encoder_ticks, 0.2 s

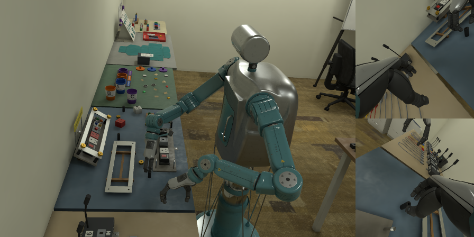R joints 50 1 -57 67 54 -60 -28, 480 86 62, -1 0 -100, 26 96 0, 28, tips 15 25 124, 21 68 125, 4 68 125. L joints -16 66 0 129 35 -58 43, 381 359 122, 0 0 -100, -100 1 0, 73, tips 15 -3 124, 21 -91 126, 4 -91 125. Torso joints 348. Base. Camera 530 1299 1023, -11 -87 -49, -99 8 9
2616,2063,1394,2815,2659,1361,1728,28,15,25,124,21,68,125,4,68,125,1868,2805,2046,3520,2443,1389,2533,73,15,-3,124,21,-91,126,4,-91,125,348,0,0,2048

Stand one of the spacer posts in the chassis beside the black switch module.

2607,2064,1391,2810,2652,1375,1724,19,15,30,124,21,64,125,4,63,125,1868,2805,2046,3520,2443,1389,2533,73,16,-3,124,21,-91,126,4,-90,125,348,0,0,2048
